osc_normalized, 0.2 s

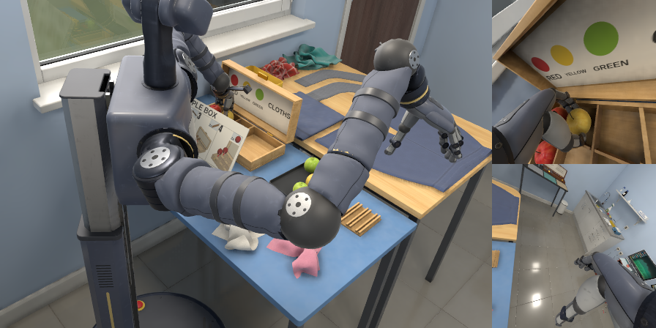R 568 -224 536, 0 0 -100, 100 0 0, 96, tips 15 -12 123, 21 106 124, 4 106 125, -13 107 122, -28 104 102. L 259 686 61, 0 0 -100, -25 -97 0, 48, tips 15 -15 124, 24 -78 125, 6 -78 125, -10 -43 56, -22 -42 51. Base. Camera 121 -965 1061, 11 79 -60, 99 -9 7

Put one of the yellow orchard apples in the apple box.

[0.000, 0.000, 0.000, 0.000, 0.000, 0.000, -1.00, 0.000, 0.000, 0.000, 0.000, 0.000, 0.000, 0.000, 0.000, 0.000, 0.000, 0.000, 0.000, 0.000, 0.000, 0.000, 0.003, 0.003, -0.025, 0.000, 0.000, 0.000, 0.30, 0.000, 0.000, 0.000, 0.000, 0.000, 0.000, 0.000, 0.000, 0.000, 0.000, 0.000, 0.000, 0.000, 0.000, 0.000, 0.000, 0.000, 0.000]
